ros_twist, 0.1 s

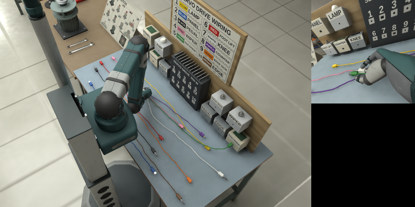R 362 307 840, 10 84 -53, 98 -16 -7, 14, tips 15 26 124, 15 68 125, 6 43 74. Base. Camera -117 -667 2158, 30 51 -80, 86 -51 0

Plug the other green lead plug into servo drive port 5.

twist: {linear: {x: -0.014, y: 0.034, z: -0.061}, angular: {x: 0.00, y: 0.00, z: 0.11}}
gripper: {position: 0.015}
thumb: {thumb_x: 0.000, thumb_y: 0.000, thumb_z: 0.000}
index: {index_x: 0.000, index_y: 0.000, index_z: 0.000}
middle: {middle_x: 0.000, middle_y: 0.000, middle_z: 0.000}
cmd_vel: {linear: {x: 0.000, y: 0.000}, angular: {z: 0.00}}
